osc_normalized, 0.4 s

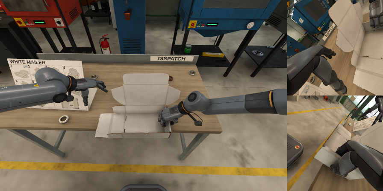R 449 -129 836, 1 0 -100, 2 100 0, 13, tips 17 33 123, 25 62 124, 6 63 124, -14 63 120. L 535 245 972, 6 -5 -100, -75 65 -7, 96, tips 17 13 122, 29 -106 124, 6 -107 125, -18 -107 121. Base. Head 0 50. Camera 126 0 1464, 64 0 -77, 0 -100 0

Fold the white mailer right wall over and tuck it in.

[0.004, -0.002, 0.101, 0.000, 0.000, 0.000, 0.61, 0.000, -0.028, 0.002, 0.001, 0.026, 0.000, 0.000, 0.029, 0.001, -0.001, 0.029, 0.000, -0.055, 0.156, -0.275, 0.007, 0.010, -0.194, -1.00, 0.000, 0.000, 0.000, 0.000, 0.000, 0.000, 0.000, 0.000, 0.000, 0.000, 0.000, 0.000, 0.000, 0.000, 0.000, 0.000, 0.000]
